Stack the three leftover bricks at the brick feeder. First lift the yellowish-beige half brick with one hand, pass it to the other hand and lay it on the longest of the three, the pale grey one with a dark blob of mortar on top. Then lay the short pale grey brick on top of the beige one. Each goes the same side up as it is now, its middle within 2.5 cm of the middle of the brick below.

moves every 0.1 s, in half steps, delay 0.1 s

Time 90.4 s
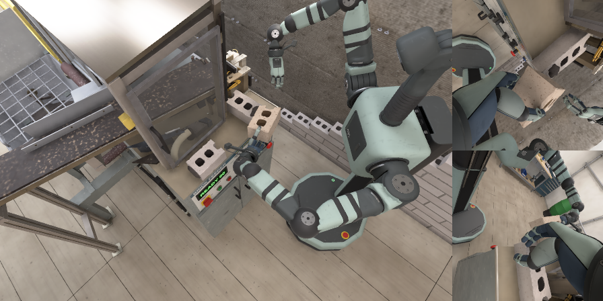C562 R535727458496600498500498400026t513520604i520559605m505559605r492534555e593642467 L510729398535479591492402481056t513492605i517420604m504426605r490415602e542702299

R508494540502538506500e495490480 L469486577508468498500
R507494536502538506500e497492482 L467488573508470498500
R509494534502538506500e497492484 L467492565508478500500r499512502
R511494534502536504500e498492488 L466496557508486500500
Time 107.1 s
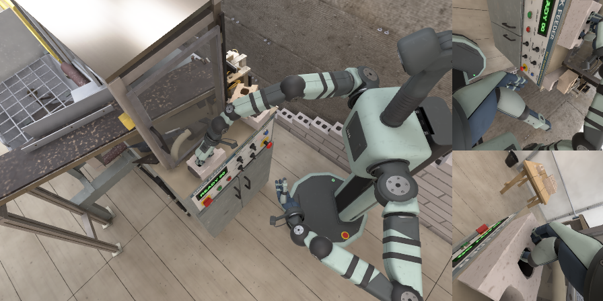C562 R455752376489599509428499430013t513528604i519553605m505554605r492535548e542681408 L529726339488471595513405473081t512511603i518411604m503410605r490410602e599705249

R506490500r500501499
R508482500
R508472498
R508460498
R506450498
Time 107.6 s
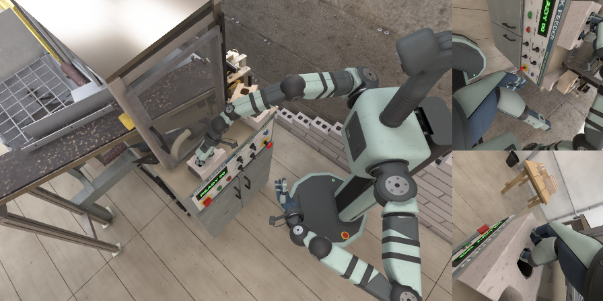C562 R456751375491599510429500430013t513527604i519553605m505554605r492536547e543679407 L528727339488471595512405473081t512511603i518411604m503410605r490410602e599705249

R508454500
R508462502
R506474502
hold
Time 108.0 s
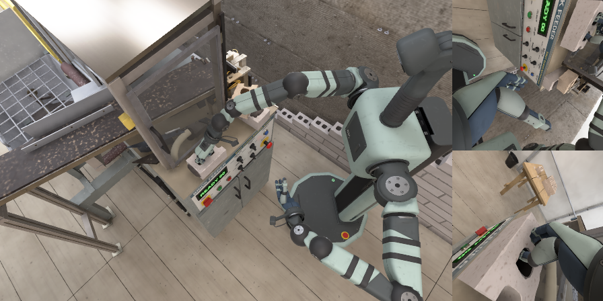C562 R456745375490599509429499430013t513527604i519553605m505553605r492536547e544676407 L529726339488471595513405473081t512511603i518411604m503410605r490410602e599705249

hold
hold
hold
R508486502
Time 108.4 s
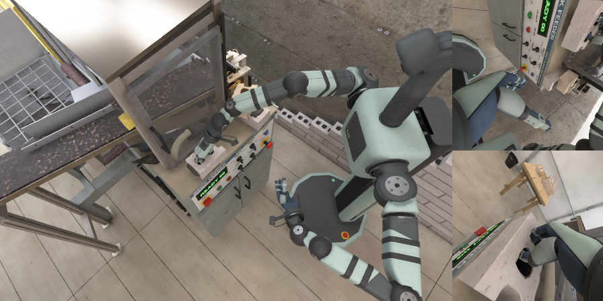C562 R456744375489599509429499430013t513527604i519553605m505553605r492536547e544676407 L529726339488471595512405473081t512511603i518411604m503410605r490410602e599705249

R510484502
hold
hold
hold
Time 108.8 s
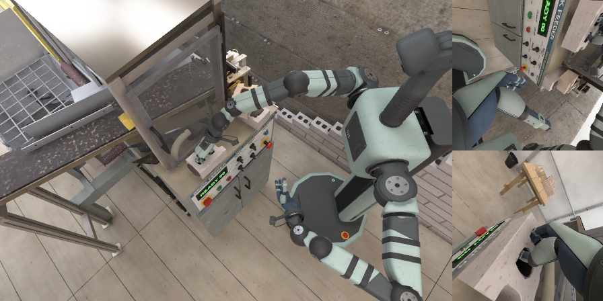C562 R456744375489599509429499430013t513527604i519553605m505553605r492536547e544675407 L529726339488471595512405473081t512511603i518411604m503410605r490410602e599705249

R510482508
R517476513
R525466521500498500500
R531460525500496500500
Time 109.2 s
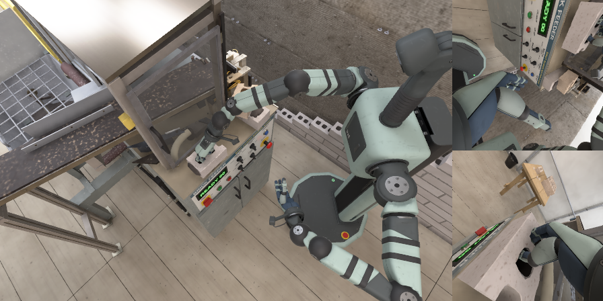C562 R458742376489599509429499430013t513527604i519553605m505553605r492536547e546671408 L528727339488471595512405473081t512511603i518411604m503410605r490410602e599705249

R537452531500496500500
R543446536500496500500
R550438540502494500500
R554430544502494500500
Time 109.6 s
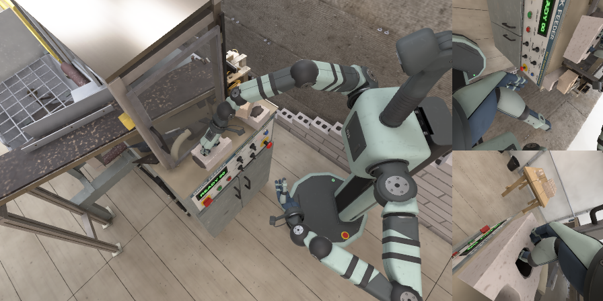C562 R464736381489599509431499428013t513527604i519553605m505553605r492536547e550663409 L529726339488471595512405473081t512511603i518411604m503410605r490410602e599705249

R558424544502494500500
R560422546500496498500
R562424548502496498500
R564428550502496498500
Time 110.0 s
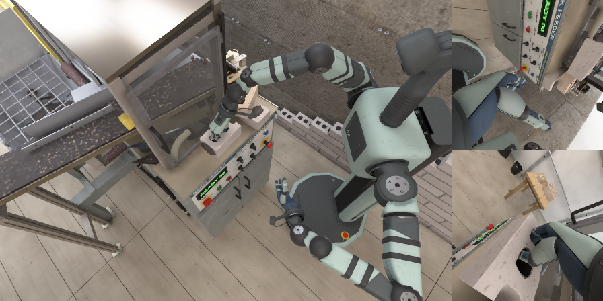C562 R476721391490599509434500425013t513527604i519553605m505553605r492536547e563647413 L529726339488471595513405473081t512511603i518411604m503410605r490410602e599705249

R564434556502496500500
R564444562502494500500
R563458570t501528487m499486494
R563470574500496498500
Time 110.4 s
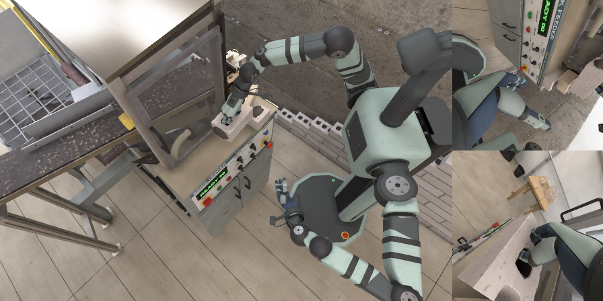C562 R489710403490599510437501422013t513527604i519553605m505553605r492536547e575638418 L529726339488471595513405473081t512511603i518411604m503410605r490410602e599705249

R561482578500494498500
R557488580
R553492580502496500500
R549492578500496498500
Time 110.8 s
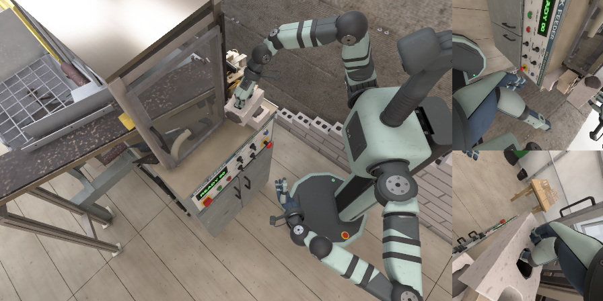C562 R501709420490599510439502420013t512527604i519553605m504554605r492536547e582634425 L529726339488471595512405473081t512511603i518411604m503410605r490410602e599705249

R537494573
R523496565500498500500
R510498556
R504498546
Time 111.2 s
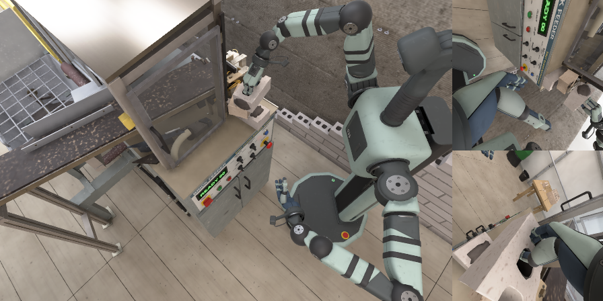C562 R507710435490599509441502419013t512527604i519553605m504553605r492536547e583634434 L529726339488471595513405473081t512511603i518411604m503410605r490410602e599705249

R501496534e483508517
R503494522e484508511
R504492510502500500500e490504506
Re494502504
